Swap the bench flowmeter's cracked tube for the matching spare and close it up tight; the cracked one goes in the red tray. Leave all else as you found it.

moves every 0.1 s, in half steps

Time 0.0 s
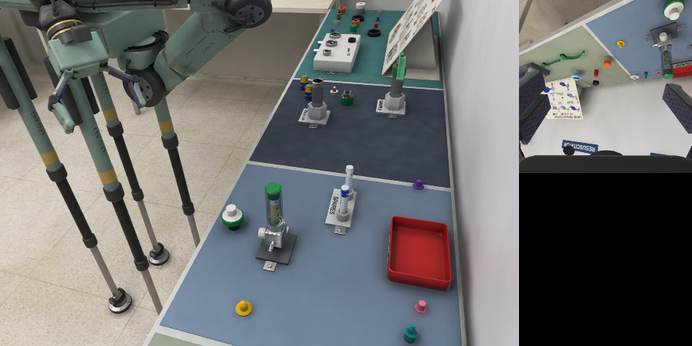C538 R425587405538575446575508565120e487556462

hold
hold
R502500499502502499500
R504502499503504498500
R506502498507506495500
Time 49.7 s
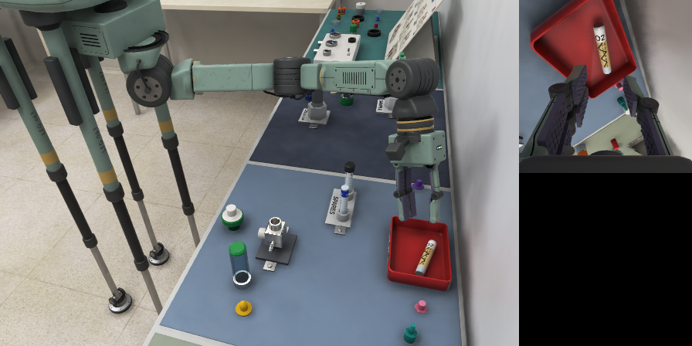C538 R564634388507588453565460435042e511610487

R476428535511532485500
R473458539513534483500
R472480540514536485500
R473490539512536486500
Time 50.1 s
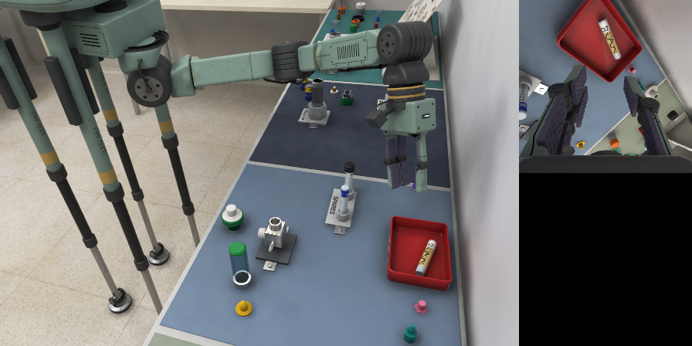C538 R559623396506591459544461419042e511603491

R472494537512536486500
R472494537511536485500
R472494537513536483500
R473494539514534485500e497502527
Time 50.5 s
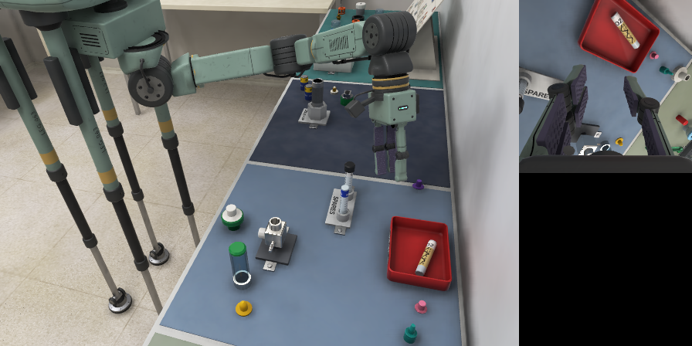C538 R553622404507593465517464408042e510602498

R473494539512534486500e497500530
R473494539512536486500e497494530
R473494539513536483500e494492533
R474496536512534486500
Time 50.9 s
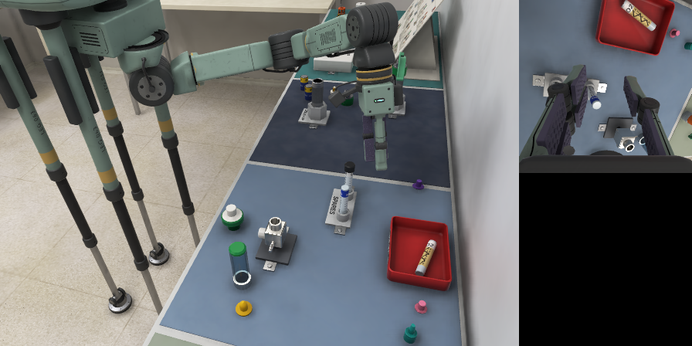C538 R548621411510595471490472404042e509601504

R476500535512534486500
R477500533512536486500
R477504533513536483500e491488536
R478508531511534485500e488474538
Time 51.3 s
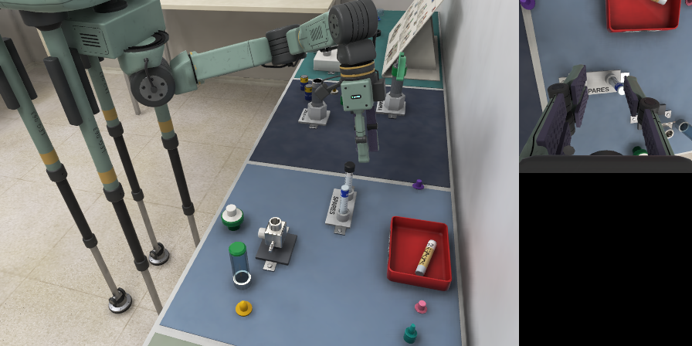C538 R543621418514596477464483408042e508600511

R479510530512534486500e488478535
R481510528512534486500e489488533
R481518528512532486500e490500531
R479532530509526489500e492518533
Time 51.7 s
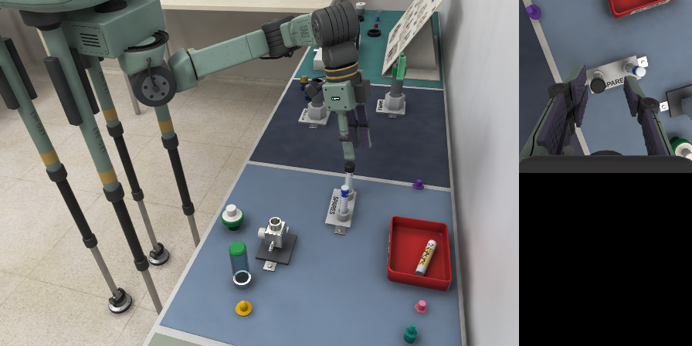C538 R539624424519596481442495419042e506597518

R481542528507518493500e491526536
R483546524503510498500
R487536517
R493518507500500500500
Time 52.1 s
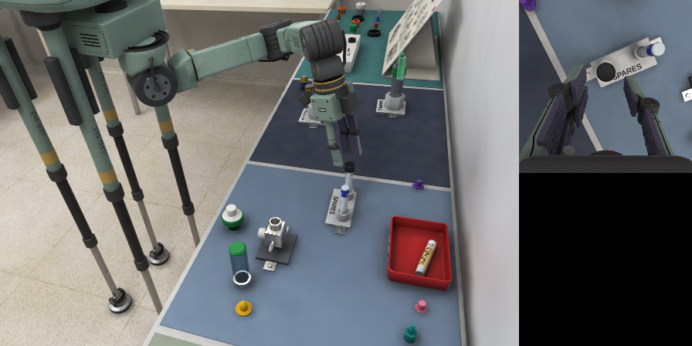C538 R535632429521596482435500424042e504602524

hold
hold
R507526495
R511552492
